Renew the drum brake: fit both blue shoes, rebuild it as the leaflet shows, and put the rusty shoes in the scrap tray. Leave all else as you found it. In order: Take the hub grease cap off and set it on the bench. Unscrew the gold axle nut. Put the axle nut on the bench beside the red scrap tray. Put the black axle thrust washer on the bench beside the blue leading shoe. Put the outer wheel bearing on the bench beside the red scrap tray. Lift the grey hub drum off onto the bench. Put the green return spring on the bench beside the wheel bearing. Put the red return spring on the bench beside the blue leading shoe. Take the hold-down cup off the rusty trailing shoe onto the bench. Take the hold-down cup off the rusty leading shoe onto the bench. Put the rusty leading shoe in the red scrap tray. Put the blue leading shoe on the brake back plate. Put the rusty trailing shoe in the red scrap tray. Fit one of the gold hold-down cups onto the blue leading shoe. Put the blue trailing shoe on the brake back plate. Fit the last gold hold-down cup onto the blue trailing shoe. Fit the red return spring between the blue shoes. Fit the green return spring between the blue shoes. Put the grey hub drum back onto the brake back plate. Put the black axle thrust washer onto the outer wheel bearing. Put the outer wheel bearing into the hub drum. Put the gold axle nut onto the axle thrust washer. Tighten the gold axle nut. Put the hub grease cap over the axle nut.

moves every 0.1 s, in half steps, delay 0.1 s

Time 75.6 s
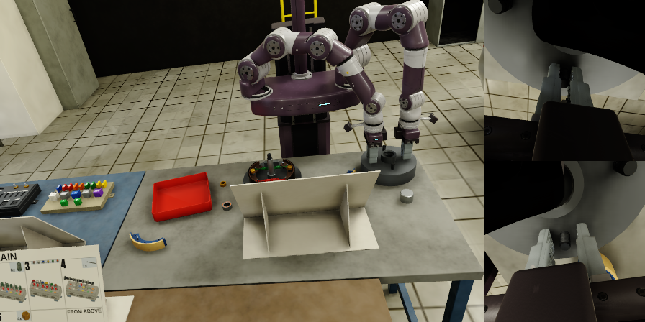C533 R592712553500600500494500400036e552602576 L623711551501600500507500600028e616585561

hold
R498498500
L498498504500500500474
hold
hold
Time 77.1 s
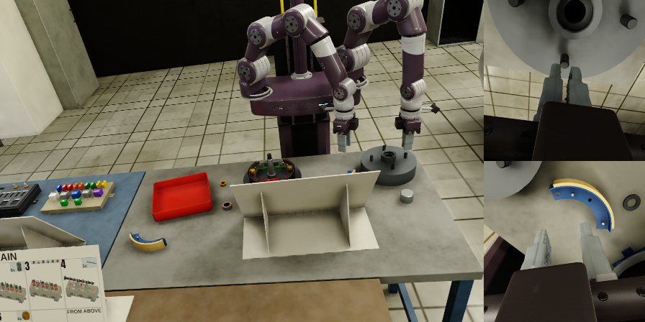C533 R563693550500600500442500419036e534580577 L623701550500600500507500600010e614576565

R388472496500562502500
R388474496500562504500
R386474496502562504500
R386474494502562502500 L500498502
R388474494500562502500
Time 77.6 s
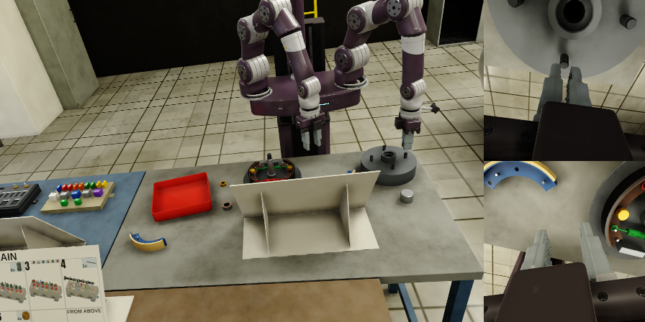C533 R533686549500600501407501464036e516569578 L623701550500600500507500600010e614576565

R394474497500560504500
R416480499502546504500
R442488500502530502500
R470494499500516502500
hold
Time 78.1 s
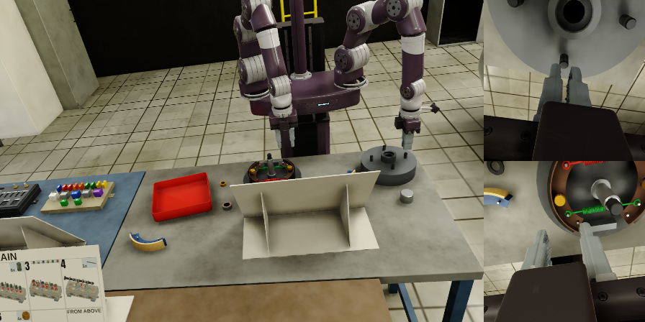C533 R512682548501600501400501504036e502564580 L623701551500600500507500600010e614576565

R498498502
hold
R498498502
hold
R496498502
R496500500 L498496502
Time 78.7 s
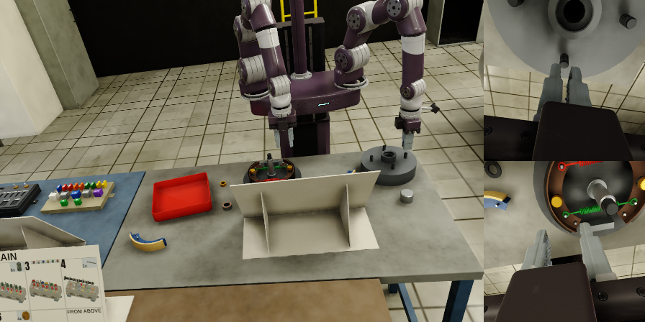C533 R512681548500600501400499505036e501564580 L623701551500600500507500600010e614576565

R496500500
hold
hold
hold
B500498501
B499490505
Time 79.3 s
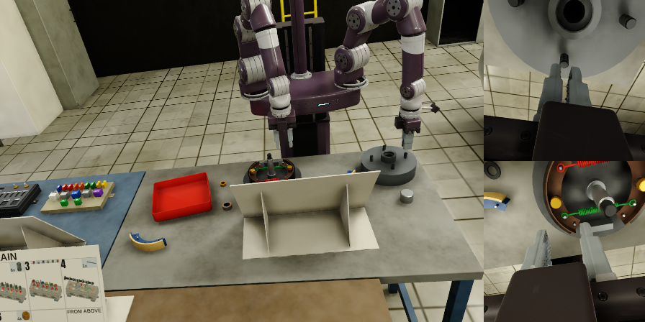C533 R511682547499600501400499505036e501564580 L623701551500600500507500600010e614576565

B498480510
B497469515
R489498505 B497460519
B497451524
B496444527
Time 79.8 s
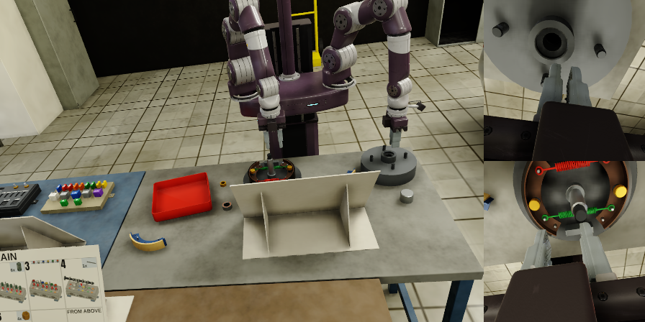C533 R500681548499600501400499500036e490564580 L612701557500600500501500600010e603576570

B495439529
B495436531
B496433533
B496433533
B496434532
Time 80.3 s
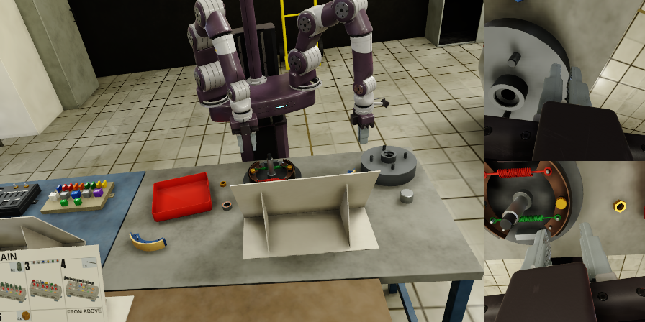C533 R475681548499600501401499489036e463564579 L585701569500600500490500599010e577576581

B496438530
B496444528
B496450524
B496458520
B497468516
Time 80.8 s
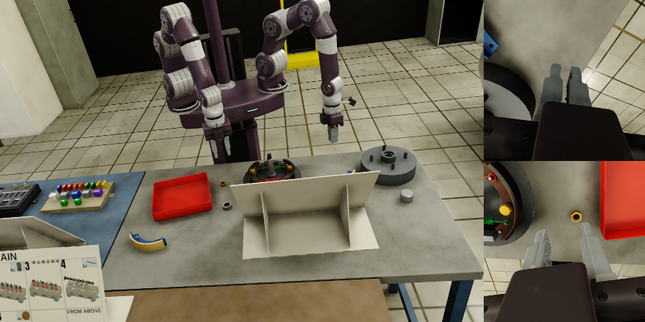C533 R452681544499600501402500478036e436564574 L559701577501600500479500598010e549576588

B498478511
B499488506
hold
hold
hold
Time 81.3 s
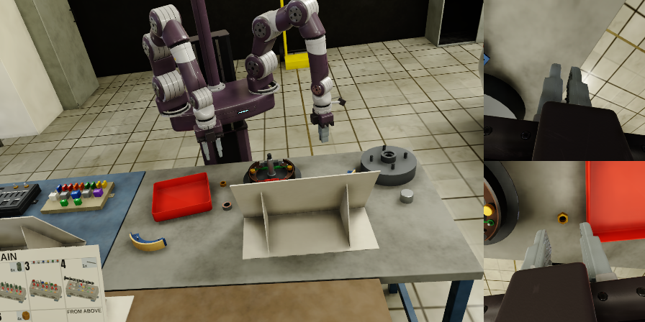C533 R447681543499600501403500476036e428564572 L553701579501600500477500597010e540576590

hold
hold
hold
hold
hold
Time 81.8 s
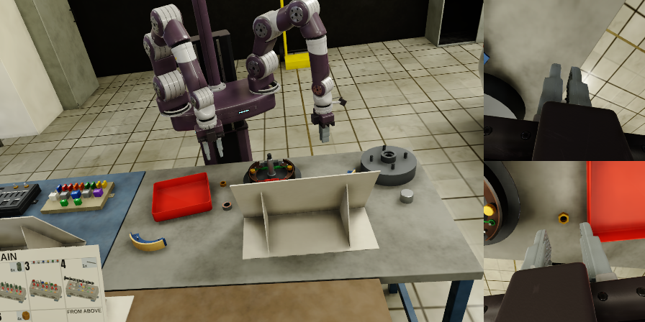C533 R447681543499600501403499476036e428564572 L553701579501600500477500597010e540576590

R521500506500504500500 L503496492500488500500
R545500511500508500500 L506490481500474500500
R575500516500512500500 L510484467500454500500
R598500521500518498540 L513482455500438500540
R608500524500520498540 L517480450500432500540
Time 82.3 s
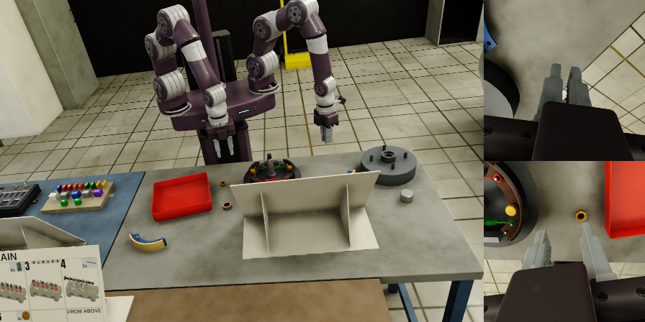C533 R460682545499600500401499483036e433565572 L555699574501600500453500588011e539575589

R610500524500518498540 L518478448498430500540
R608506524500518498514 L516478447498428500500
R602514523500518496500 L515478449500430502500
R588534521500516496500 L515478449500430502500
R569554517500512496500 L515480451498434500500
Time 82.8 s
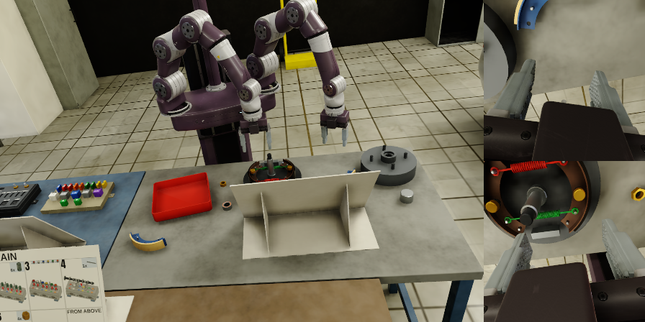C533 R490686552498600500400498502083e453574574 L561693558500600501406499534065e537575583

R543560511500508496500 L510484463498448500500
R521552506500504498500 L507488475498464500500
R506528505 L501492488500482500500
R500508504
hold
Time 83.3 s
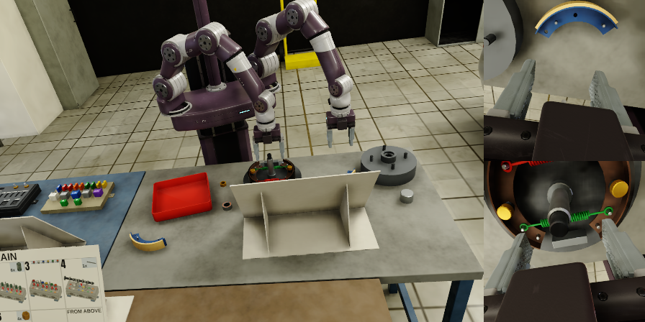C533 R497697553499600500400499506083e461583572 L563691552500600501400500505065e537576581

hold
R498510500
R498524498500498500500
R498540498
R496548498500498500500
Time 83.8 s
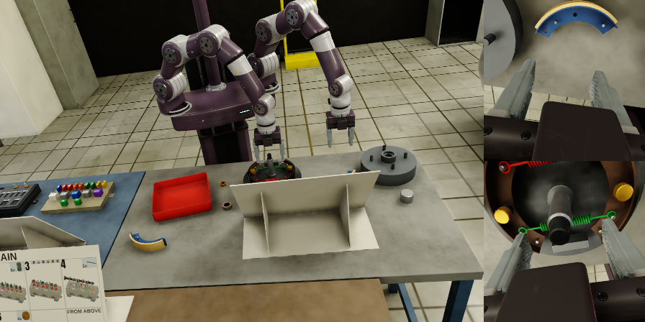C533 R497700553499600500400499505083e462585571 L563691552500600500400500506065e537576581

R496538500
R496522502
R498510502
hold
R498498502
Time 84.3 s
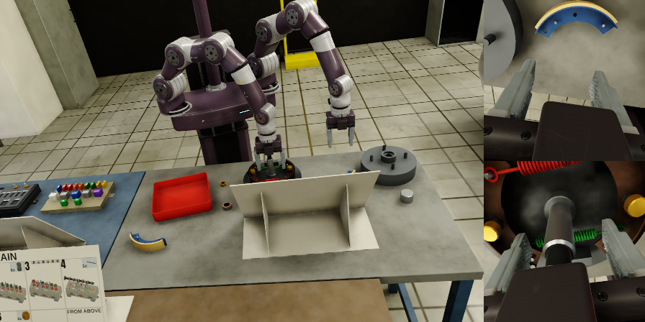C533 R497708552499600501400499504083e465591570 L563691552500600500400500506065e537576581

R498498502500500498460
R498498502500500498460
R496498502500500500460
R496498502500500500490
R498498502498500500490
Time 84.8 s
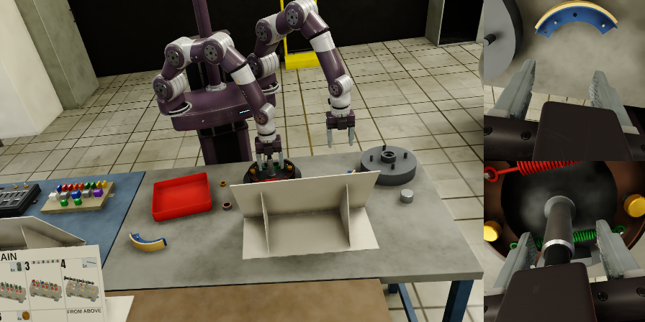C533 R497708552500600501400499504071e465591569 L563691552500600500400500506065e537576581

R498498502498500500490
R498498502500500500500
hold
hold
hold
hold
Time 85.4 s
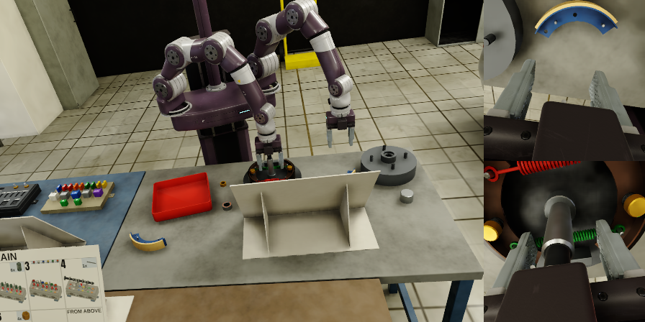C533 R497708552500600500400500504071e465591570 L563691552500600500400500506065e537576581

R498482502
R498462502 L496498502
R498436500 L488498497
R496414498 L477500491
R488402495 L458500483
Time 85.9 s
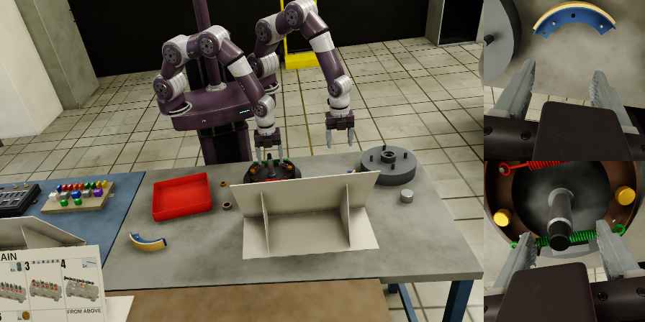C533 R497698552500600500400500504071e462585571 L561691551500600500400500506065e536576581

R481402486 L442502478
R466430464 L433502473
R452464445 L431504471498500500500
R443494434 L431504469
R439514429 L429504470
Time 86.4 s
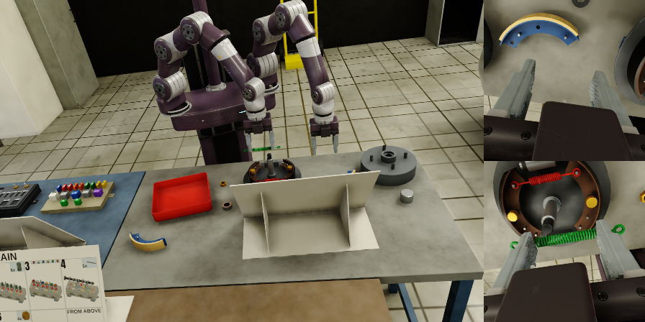C533 R489680543500600501400500504071e451573571 L545692544500600500400500505065e528575576

R437534429500500502500 L428504474
R435546431502500500500 L426504478
R430554438506500501500 L425504482
R426556444510500499500 L423504486
R421556449514500499500 L423504490
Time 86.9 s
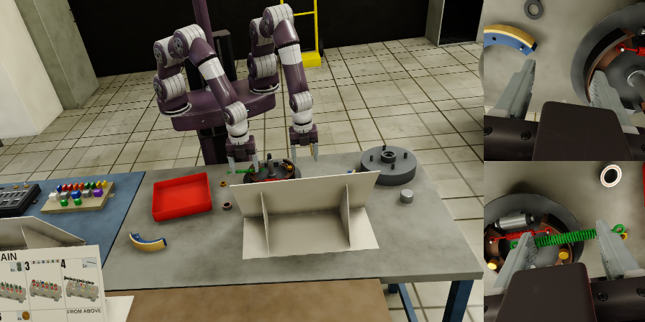C533 R470693523500600507400500504071e444581554 L524694537501600500400501505065e515576570

R418556455514502499500 L422504494
R418556457514502499500 L422504496
R418556459514502499500 L424504496
R420560461514500501500 L426504496
R425562464512500501500 L432502497
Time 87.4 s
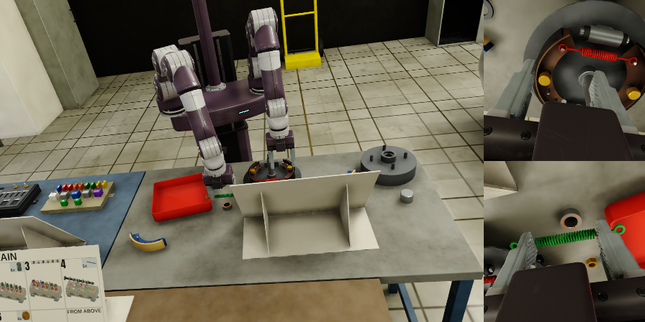C533 R449708512501598522400500505071e433596537 L504696535501600500400501505065e503577568

R446556474508500501500 L448502498
R469546487 L468500499
R488524495500500500500 L486500501
R498506500
hold
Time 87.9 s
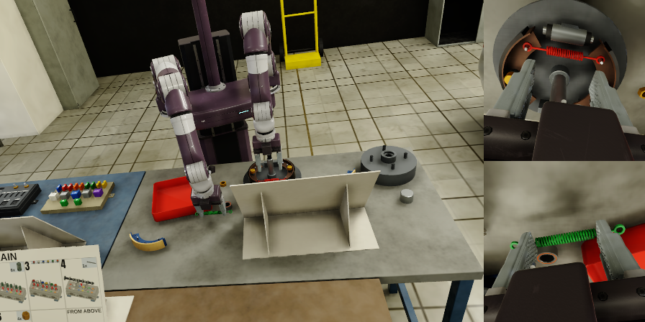C533 R441718507501597526400500505071e429605531 L496696535500600500400500505065e498577568

hold
hold
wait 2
R502498504
hold
hold
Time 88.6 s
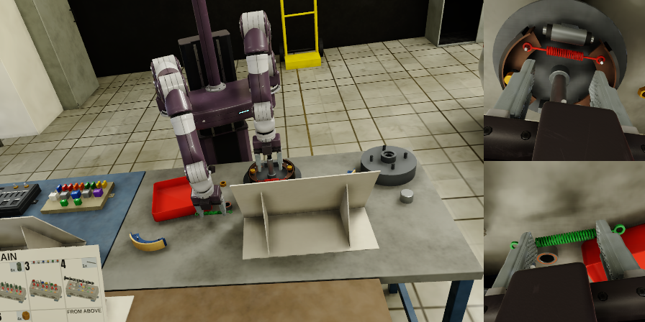C533 R441718507501597526400500506071e429606531 L496696535500600500400500506065e498577568

hold
R500510500 L500510500
R500520500 L500524500
R500526502 L500540500
R500526502 L500548500
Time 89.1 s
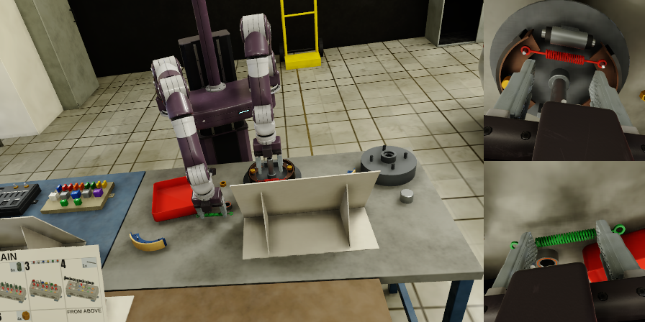C533 R441721507501596526400500505071e429608530 L496700534500600500400500506065e498579566

R500518502 L500538502
R500510502 L500522502
R500504502 L500510504
hold
hold
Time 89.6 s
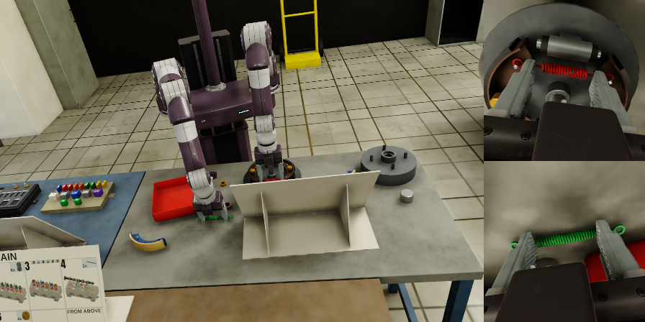C533 R441724507501597526400500505071e430611529 L496708535500600500400500506065e498586561

L500498500500502500460
L500498500500502500460
L500498500500500500460
hold
L500498502
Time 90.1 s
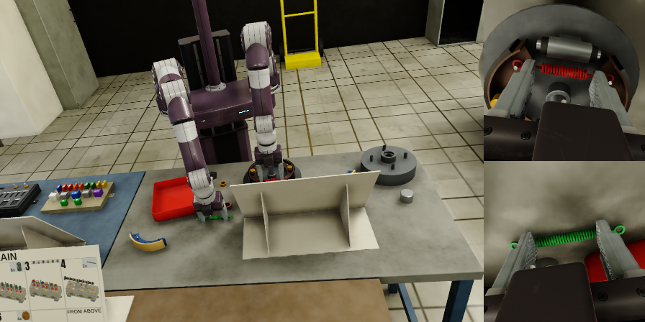C533 R441724507501596526400500505071e430611529 L496708534500600500400500506060e498586561

L500498502500500500490
L500498502500500500490
L500498502500500500490
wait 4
R500502502
R500498502498502500512
hold
R500498502500500502500
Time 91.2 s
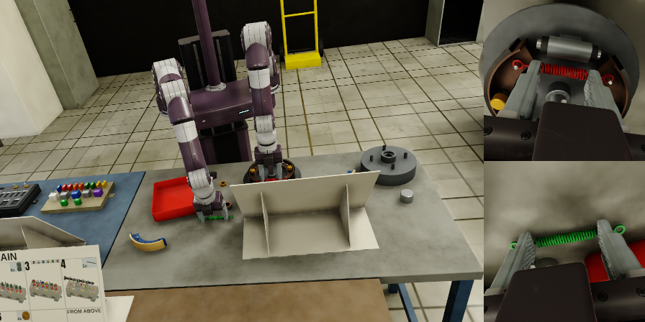C533 R441724507501597526400500506083e430611530 L496708534500600500400500506053e498586561

hold
R500494502 L500496502
R500482502 L500482502
R501468506 L502466502
R512446523496500500500 L514452503
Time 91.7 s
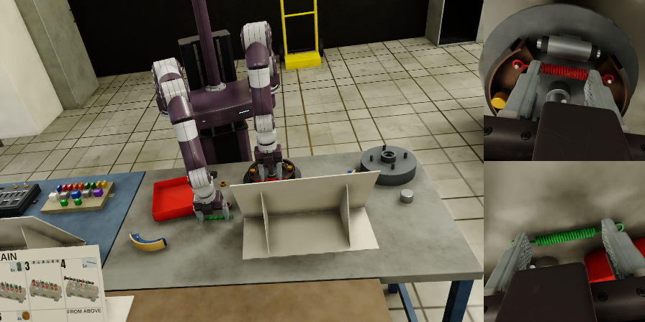C533 R441723507501597526400499506083e430610530 L496706534500600500400500506053e498585562

R526432543494500499460 L530444503
R536432560492500501460 L559456508
R541440569490500501460 L588476507
R545446571490500501488 L602492507
R547446569492500501500 L606500509502500498500
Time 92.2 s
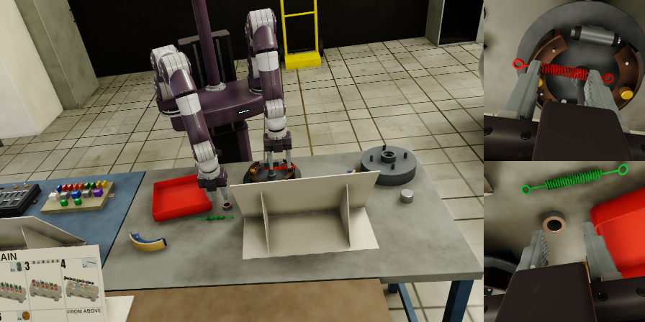C533 R448707519501598519400499506034e434591541 L508695535499600500400499506053e506577568

R551446566492500501500 L605504517506500497500
R556446560490500499500 L602506527513500495500
R560446557490498499500 L587518549517500496500
R565446553492500501500 L573530566516500498500
R569450552492500501500 L567542573516500498500
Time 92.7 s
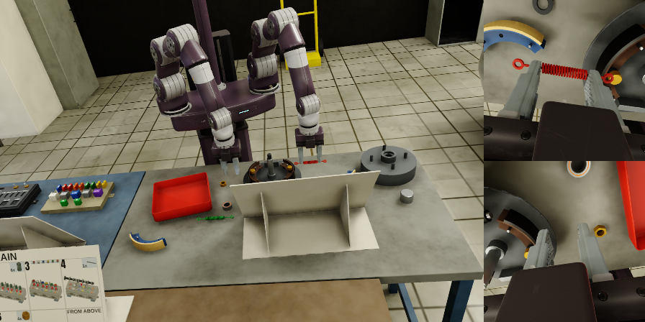C533 R463693535500600508400499506032e441576559 L535697541500600508400499506053e522580569

R569462548492500499500 L565550573519500496500
R556490538492500499500 L561556571517500496500
R537520526 L556560564515500496500
R517538514 L540554544510500497500
R504538504500500498500 L519544526506500499500
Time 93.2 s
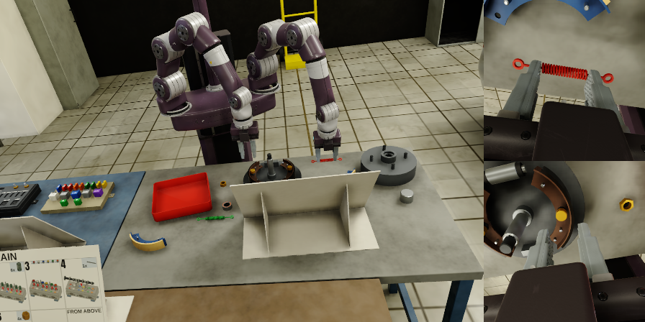C533 R478688546499600500400499506032e448573570 L552711560500597522400499506053e537591569

R498522502 L505524513
R496506502
L498498502500500498500
hold
hold
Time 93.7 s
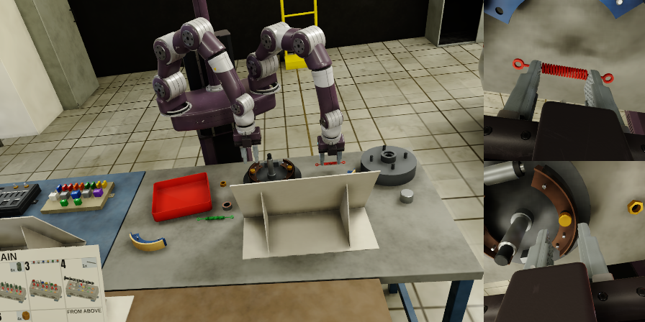C533 R479693546499600500400499506032e450577568 L555717563501597525400500505053e540596569

R498512502 L498510500
R498524504 L498520502500502500500
R498538502 L498524502
R496546502 L498524502
R496538502 L496520502
